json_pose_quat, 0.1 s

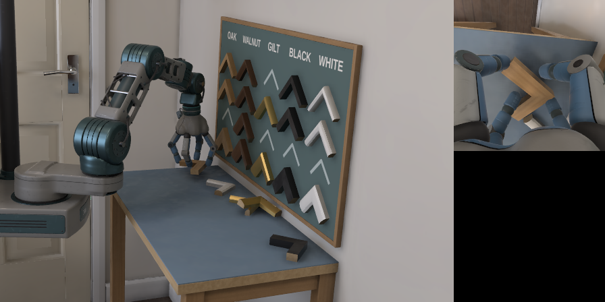R 475 380 45, 7 3 -100, 93 -37 5, 84, tips 0 -51 157, 33 0 154, 0 53 157, -32 0 154. Base. Camera 406 -1627 641, 9 96 -27, 100 -7 5
{"arm": {"position": [0.475, 0.380, 0.045], "rotation": [0.005, 0.827, 0.561, 0.037], "gripper": 0.084, "thumb": [0.000, -0.051, 0.157], "index": [0.033, 0.000, 0.154], "middle": [0.000, 0.053, 0.157], "ring": [-0.032, 0.000, 0.154]}, "base": [0.000, 0.000, 0.000]}

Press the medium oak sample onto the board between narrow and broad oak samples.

{"arm": {"position": [0.472, 0.377, 0.071], "rotation": [0.028, 0.824, 0.554, 0.117], "gripper": 0.069, "thumb": [0.000, -0.038, 0.154], "index": [0.032, 0.000, 0.154], "middle": [0.000, 0.034, 0.154]}}
